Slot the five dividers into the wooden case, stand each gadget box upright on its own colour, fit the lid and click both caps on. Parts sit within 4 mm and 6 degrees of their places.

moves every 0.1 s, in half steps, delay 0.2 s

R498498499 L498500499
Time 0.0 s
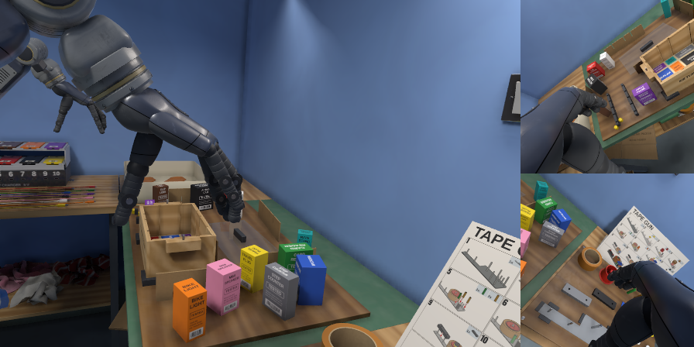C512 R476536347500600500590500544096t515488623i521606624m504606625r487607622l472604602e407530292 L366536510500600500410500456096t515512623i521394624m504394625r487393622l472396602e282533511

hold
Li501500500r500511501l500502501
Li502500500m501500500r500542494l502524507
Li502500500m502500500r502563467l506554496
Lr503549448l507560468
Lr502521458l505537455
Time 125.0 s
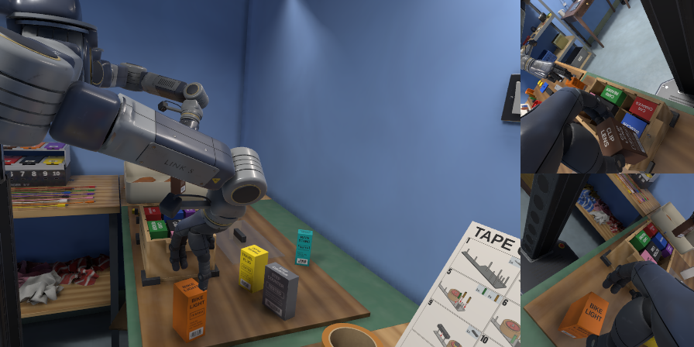C512 R471584399500600500435500576068t515505624i524588625m507589626r490540566l479539560e438504334 L442558502502600497505503600045t515486624i523426626m506426625r490457556l478458551e385494574

L547500407499472497500e581480473
L546502408498472496500e582474464
L546502408498472496500e587466453
L545502410499474497500e588460442
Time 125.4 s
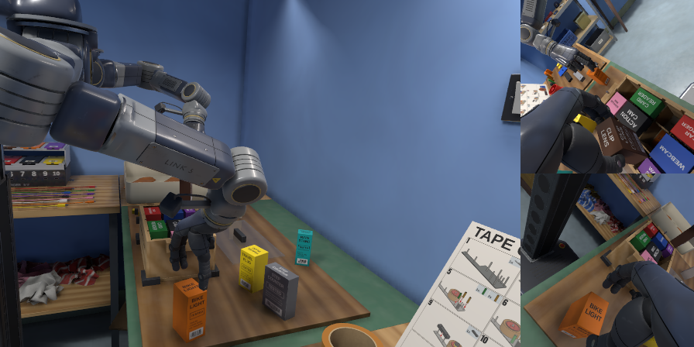C512 R472584398500600500435500576068t515505624i524588625m507589626r490540566l479539560e438504334 L453558481503600497484503599045t515486624i523426626m506426625r490457556l478458551e403490568

L546506413499474497500e586454431
L537514426498478496500
L525520452499484494500
L512518477
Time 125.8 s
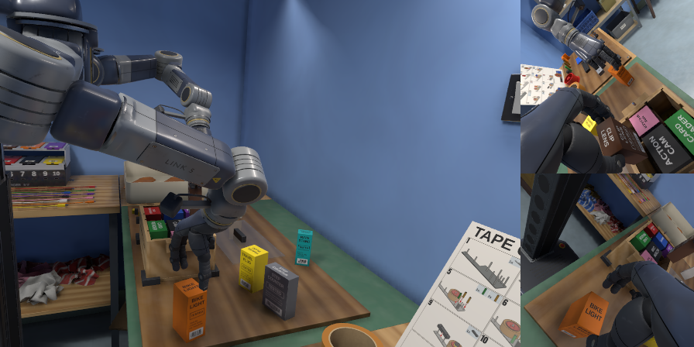C512 R472584398500600500435500576068t515505624i524588625m507589626r490540566l479539560e438504334 L461559464504600497467504594045t515486624i523426626m506426625r490457556l478458551e421481554

L504508493
hold
hold
hold
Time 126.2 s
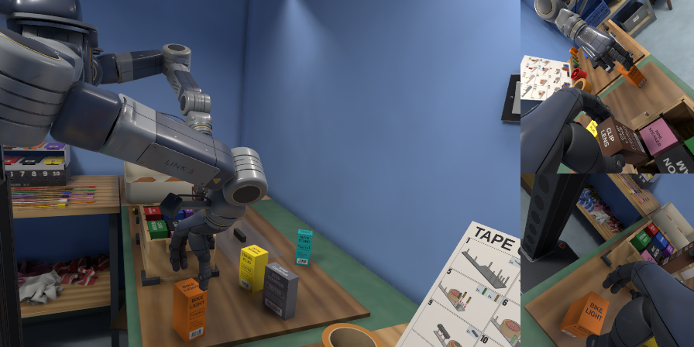C512 R471584399500600500435500576068t515505624i524588625m507589626r490540566l479539560e438504334 L464562459506600497462505593045t515486624i523426626m506426625r490457556l478458551e425480550

hold
hold
R496498502 L497500505500498500500
hold
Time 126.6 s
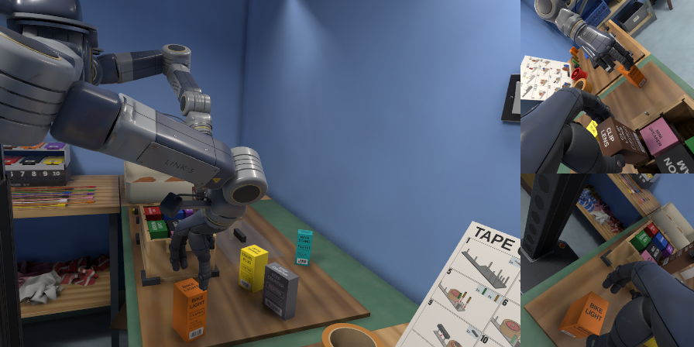C512 R472584398500600500435500576068t515505624i524588625m507589626r490540566l479539560e438504334 L464562459506600497462505593045t515486624i523426626m506426625r490457556l478458551e425480550

hold
hold
hold
R497514501498500499500 L498508499497502501500
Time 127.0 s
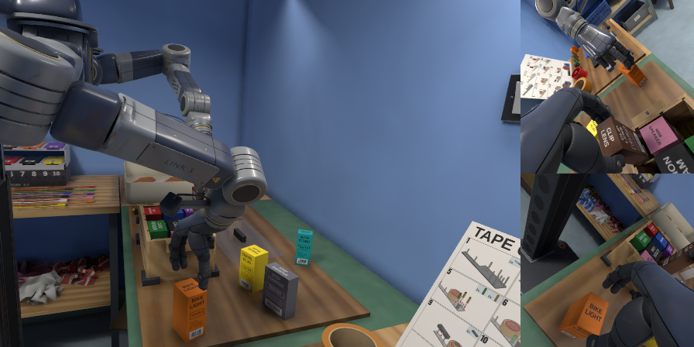C512 R471584399500600500435500576068t515505624i524588625m507589626r490540566l479539560e438504334 L464562460506600498462505592045t515486624i523426626m506426625r490457556l478458551e425480550

R496528502 L501518498496502502500
R498530503 L502528501e506526502
R499528502 L500534500e510520492
R497528501 L502534497e511522490
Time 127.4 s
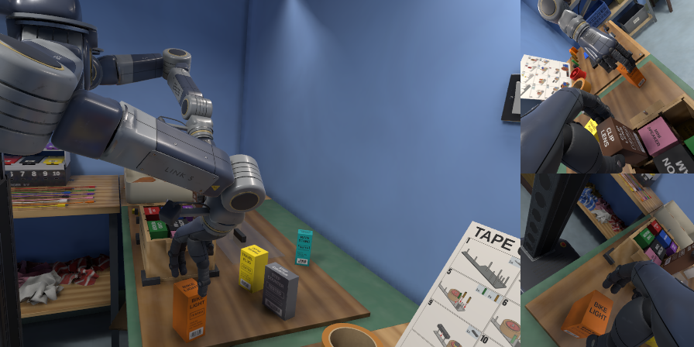C512 R471589399500600500435500576068t515505624i524588625m507589626r490540566l479539560e439507335 L465567459504600496462506592045t515486624i523426626m506426625r490457556l478458551e425484551

R497522501 L507530497e511524490
R497510501 L504528498e510524492
L498528499500500500500e507520497
L500536500501500506500e509528494
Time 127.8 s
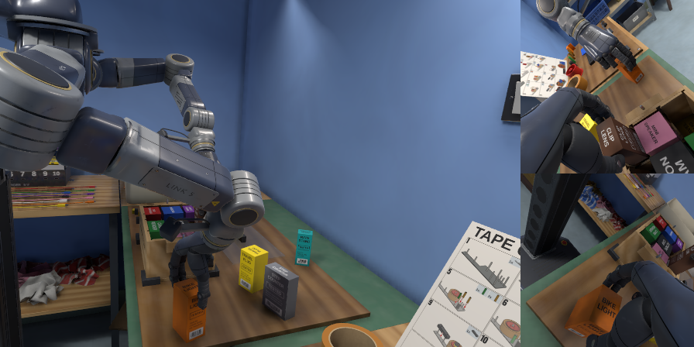C512 R471593399500600500435500576068t515505624i524588625m507589626r490540566l479539560e440510336 L466574458504600496462505593045t515486624i523426626m506426625r490457556l478458551e428489549

R497500501 L501542498504500509500e512534489
L501538498503500507500e512530489
L501530498502500504500
L497516501
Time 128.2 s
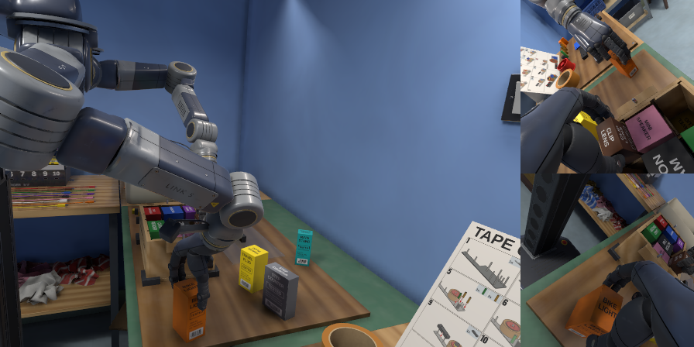C512 R471594399500600500435500576068t515505624i524588625m507589626r490540566l479539560e440510336 L467582458500600498462502593045t515486624i523426626m506426625r490457556l478458551e430495546

L496504502t499488499i500506498m501506498
hold
hold
Rt500505500i499496500m500496499 Lt501490499i499504499m500504499
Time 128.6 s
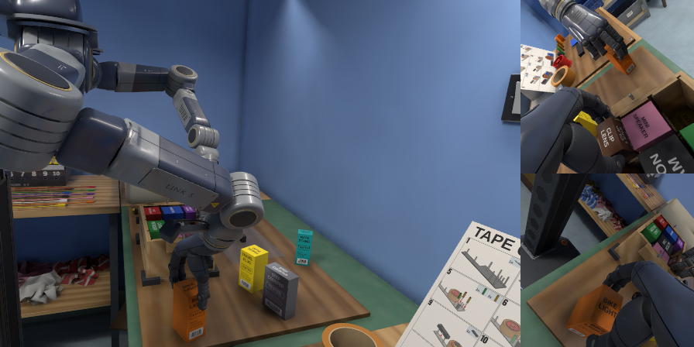C512 R471594399500600500435500576068t515505624i524588625m507589626r490540566l479539560e440510336 L467585458499600498462501593045t513486624i524427625m507426625r490457556l478458551e430497546

Ri499495500m500495499 Lt501497500i500501500m500501500
Rt500505500i500495500m500495500 Lt501501500i500499500m500499500
Rt500505500i500495500m500495500 Lt500502500i500498500m500498500
Ri500495500m500495500 Lt500503500i500496500m500496500
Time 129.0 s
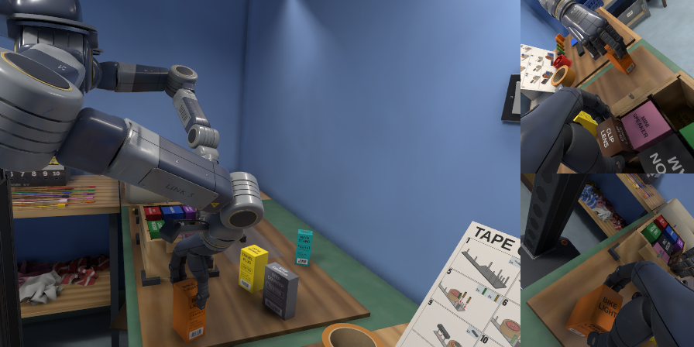C512 R471594399500600500435500576057t515510624i524583625m506583625r490540566l479539560e440510336 L467585458499600498462501593048t514488624i524426625m507426625r490457556l478458551e430497546

Rt500504500i500495500m500495500 Lt500504499i500495500m500495500
Rt500501500i500499500m499500500 Lt501503500i500493501m499491501r500502504l500500503
Rt500506500i500499500m500499500r500500499l500500499 Lt501500500m499491500r500501504l500501503
Rt501511499i500497499m500497499r500500497l500500497 Li500497500m499492500r500502507l501502506
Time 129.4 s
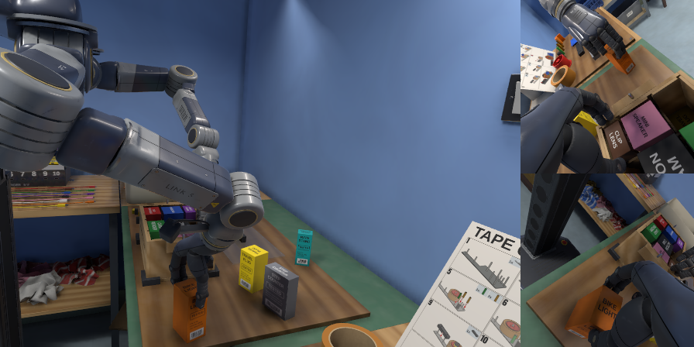C512 R471594399500600500435500576054t515511624i524580626m506581625r490540566l479539560e440510336 L467585458499600498462501593058t514492624i524419626m507419625r490458558l478459553e430497546

Rt501512499i499495500m500495499l501500497 Lt501498500m500497500l500501503
R497494501r500500497 L497494501m500501500r500500503l500500503
R497472501t500511499i499492500m500493499r500500497l501501497 L497472501m500503500r500500502l500500502
R497444501 L500452507500498500500r500500502
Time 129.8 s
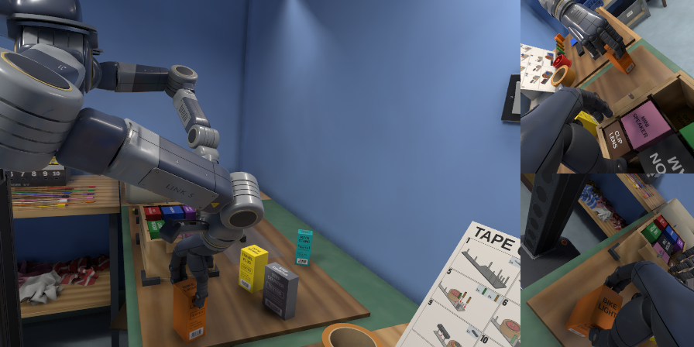C512 R471593399500600500435500576051t515514624i523580626m506581625r490540563l479539557e439510336 L467584458499600498462501593060t515490624i524417625m506414625r490460563l478460557e430497546

R496416502t500512499i500493499r500500497l500500498e498452492 L513454536500488500500e480468528
R497400505500498500500r500501497l500500498e498440492 L526466571500476500500r500500501l500500501e465470540
R493396515500494500500e502444497 L535482591500470500500r500500501e458480544
R486402529498488499500e512452503 L540494598501468498500e458488540
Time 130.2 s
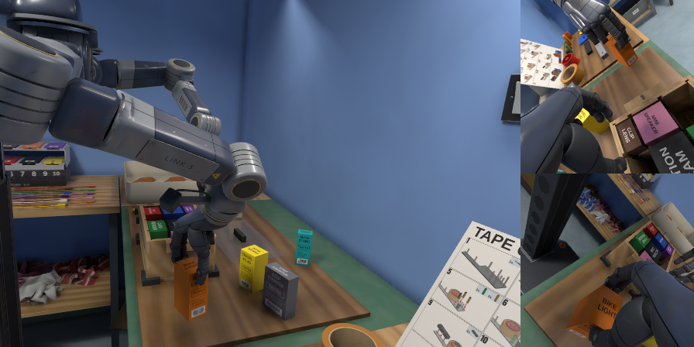C512 R471574399501600500434501575051t515513625i524579626m506579625r490540559l479540553e438500334 L472575469499600498451501587058t515490624i524417625m506416625r490460565l478460559e426490551

R477424554499476497500r500501498l500501498e534464514 L541498599501466498500l501501501e463492533
R469448580500466496500e562476530 L541500597500466500500e466494528
R465470594500460496500e583490545 L541500597500468500500e468496525
R461486599502458494500r499501499l500501499e591500558 L540498598501468498500
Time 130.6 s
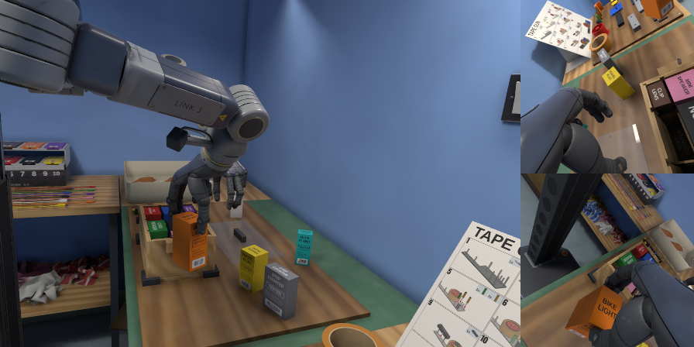C512 R466559413503600500420503560051t515513625i524579625m506579625r491541557l479541551e445491337 L481575490499600498430501572058t515490624i524417625m506416625r490460566l479461560e417488559

R460496600502456494500e598502574 L540498598503466499500
R459500599502456494500e599504591 L538500597502466501500
R460500598502456494500e591510600 L539500596500468500500
R460500598504456493500e581512615 L539500596501468498500
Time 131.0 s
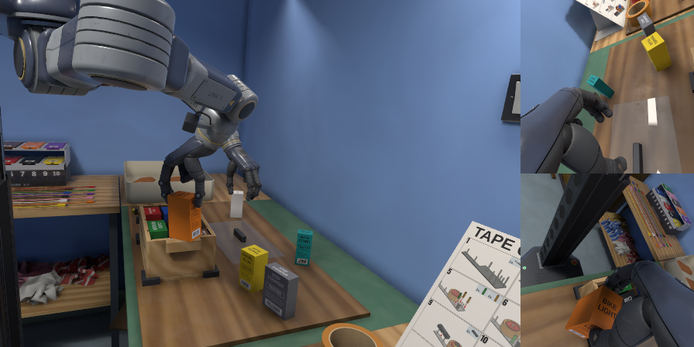C512 R458558435508600502405507529051t515513625i524579625m506579625r490542556l478541551e466491353 L491575512500600499414500551058t515490624i524417625m506416625r490460566l479461560e411486563

R460498600506458494500e570508622 L541498597503466499500
R461500599506458494500e556508628 L541498597503466499500
R460502598505456496500e543512634 L537502592500470500500
R461500596505456496500e529512634 L535500586500472500500
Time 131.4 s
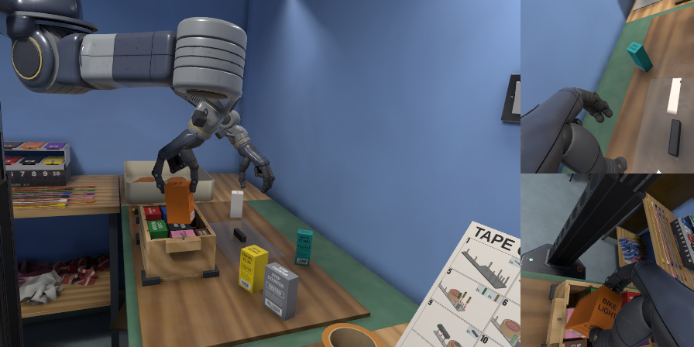C512 R451558455510599507401510501051t515513625i524579625m506579625r490542556l478542551e482493380 L499575532500600499405500531058t515490624i524417625m506416625r490460566l479461560e409488565

R463504592505458496500e514508627 L528504565503476499500
R466510583507462497500e502510617 L517510541503484499500
R474516559504474498500 L507504519
R483520534504484498500
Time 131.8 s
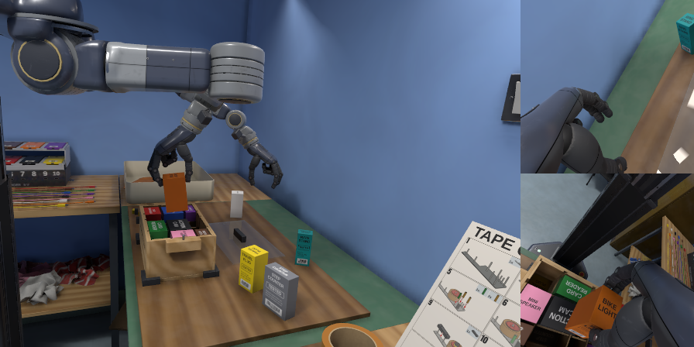C512 R442560478509599514407514467051t515513625i524579625m506579625r490542556l478542551e485495409 L506577548500600500401500513058t515490624i524417625m506416625r490460566l479461560e411490564

R493514512t502513498r500501500
hold
hold
hold
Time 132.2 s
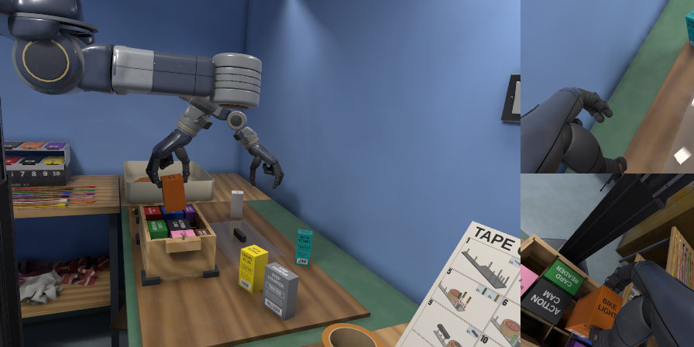C512 R441563481509598516408515463051t516514624i524579625m506579625r490543556l478542551e485497416 L506576548500600500401500513058t515490624i524417625m506416625r490460566l479461560e411491564

hold
hold
L498498496
R498498496 L499498494
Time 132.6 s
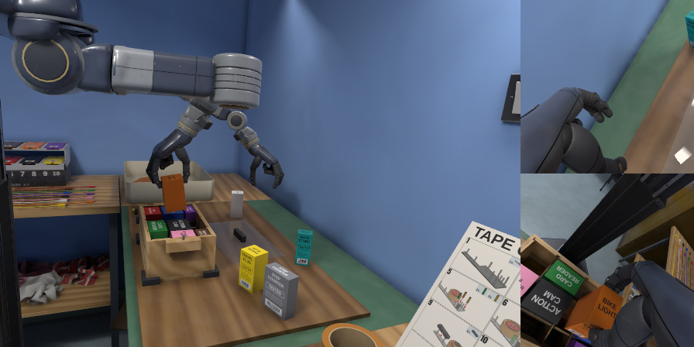C512 R441563481509598516408515463051t516514624i524579625m506579625r490543556l478542551e485497416 L506576548500600500401500513058t515490624i524417625m506416625r490460566l479461560e411491564

hold
Rt500512499
hold
hold
R498506499500498500500
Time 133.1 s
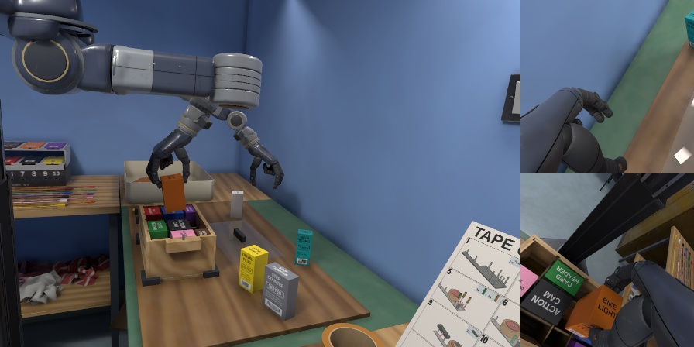C512 R441563481509598516408515463051t516513624i524579625m506579625r490543556l478542551e485497415 L506576547500600500401500513058t515490624i524417625m506416625r490460566l479461560e411491564

R498516499
R498526496500498500500
R499532497e499516502
R500534500e497514508
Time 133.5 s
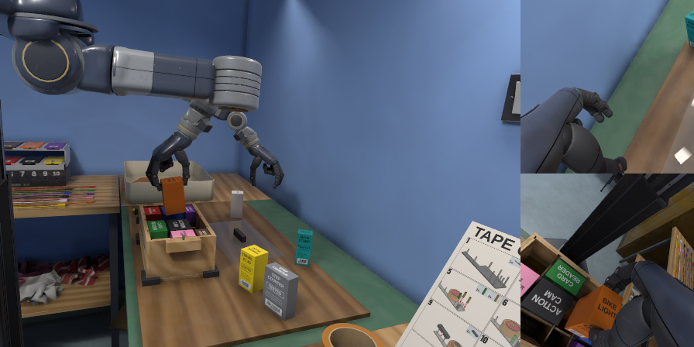C512 R441566481509598516409514462051t515513624i524579625m506579625r490543556l478541551e485499416 L506576547500600500401500513058t515490624i524417625m506416625r490460566l479461560e411491564

R501530503e497514508
R499524502e499514502
R499516497e499508502
R497508493
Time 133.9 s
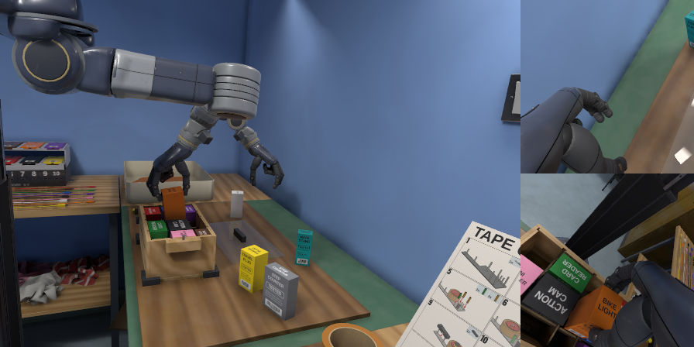C512 R441574481509598516409514462051t515513624i524579625m506579625r490543556l478542551e484502417 L506577547500600500401500513058t515490624i524417625m506416625r490460566l479461560e411491564

R496504491
hold
R498504496
R501512503495500504500
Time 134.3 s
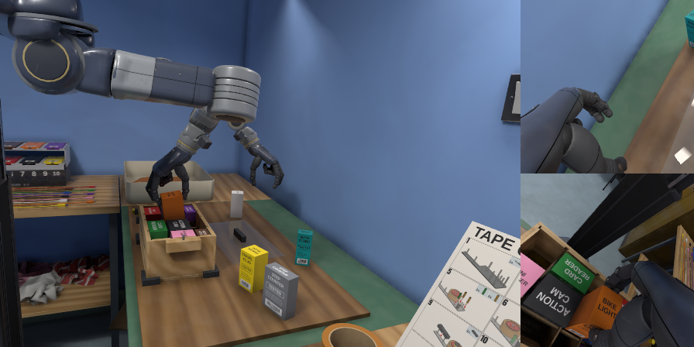C512 R441575480509598516409515462051t515513624i524579625m506579625r490543556l478542551e484503416 L506576547500600500401500513058t515490624i524417625m506416625r490460566l479461560e411490564

R505520510489500507500
R508526514485500509500
R506532516482500510500
R504542512486500508500
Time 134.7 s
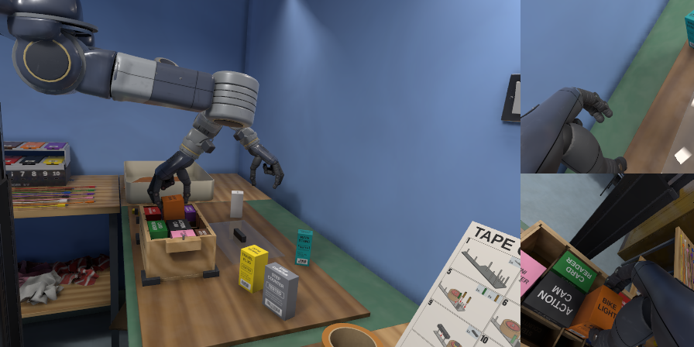C512 R442579482504600508408507461051t515513624i524579625m506579625r490543556l478541551e483507421 L506576547500600500401500513058t515490624i524417625m506416625r490460566l479461560e411491564

R503550507492500505500e485526531
R502544501496500502500
R499532497
R499516497
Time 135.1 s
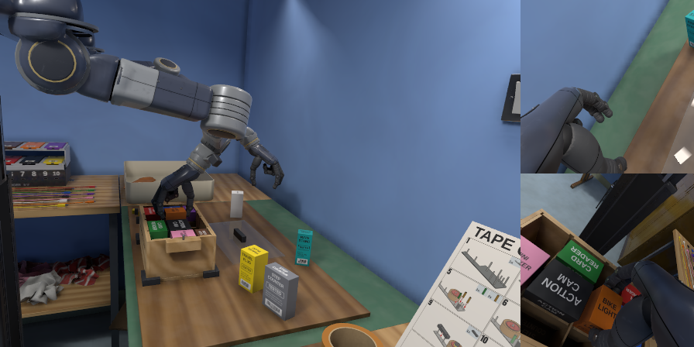C512 R443589484500600500408500461051t515513624i524579625m506579625r490543556l478542551e479513428 L506577547500600500401500513058t515490624i524417625m506416625r490460566l479461560e411490564

hold
hold
Rt500509499i500495499m500496499 Lt500497500i500503500m500503500
R499496497t500503500i500498500m500499500 Lt500495500i500502500m500502500l500500499
Rt500499500i500501500m500501500 Lt500497500i500502500m500503500
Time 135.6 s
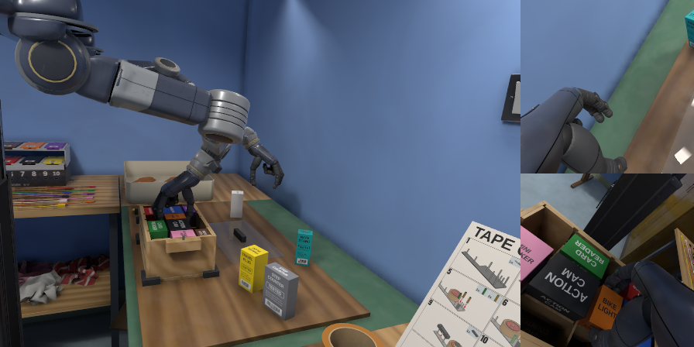C512 R443591484500600500408500461051t515513624i524579625m506579625r490543556l478542551e479514428 L506576547500600500401500513057t515490624i524418625m506417625r490460566l479461560e411491564

R498492496t500498500i500502500m500502500 Lt500496500i500502500
R498474496t500497500i500503500m500503500 Lt499500500i500501500m500501500
R499452497500502500500t500496500i500504500m500504500 L500496493t500501500l500500501
R508436491500512500500i500505500m500504500r500499502l500499504e515466476 L507492474
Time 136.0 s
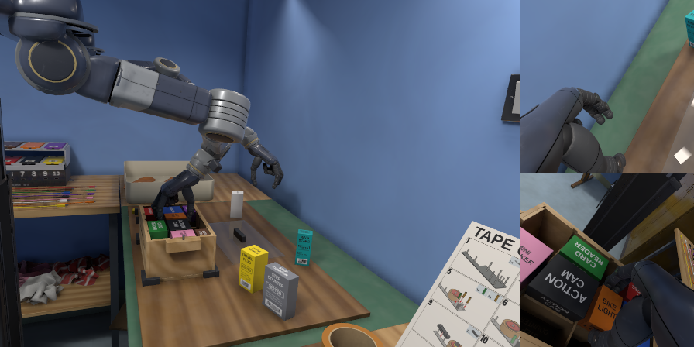C512 R443589484500600500408500461056t515511624i524582625m507582625r490543556l478542551e480513428 L506577547500600500401500513050t515485624i524420625m506420625r490460566l479461559e411491564

R516432482500524500500m500503500r500498506l500499503e521460456 L517488451
R528450470500540500500r500499504l501498505e521476430 L527490427500498500500
R539476461500552500500l500500503e517490409 L536494409
R543492458500556500500r500500502l500500503e510496405 L539498401
